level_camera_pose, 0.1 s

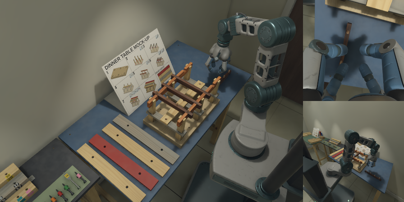R 349 915 1006, -1 100 -1, -32 1 95, 39, tips 0 -29 157, 29 0 157, 0 29 157, -29 0 157. Base. Camera 1881, 0 76 65, 100 0 0
R587729501499600499468501595039t500500500i500500500m500500500r500500500 B500500500

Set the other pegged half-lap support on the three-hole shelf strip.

R595739506500600500481500598039
